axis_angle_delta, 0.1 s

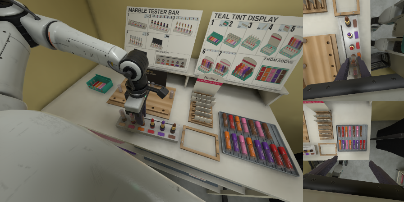R 420 -310 1132, 0 0 -100, 0 -100 0, 128. L 334 190 932, 0 0 -100, -97 -23 0, 34. Base. Head 28 49. Camera 138 36 1336, 57 31 -76, 47 -88 0

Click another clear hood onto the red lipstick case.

right position: 0.0 0.0 0.0
left position: 0.0 0.0 0.2
base: 0.0 0.0 0.0
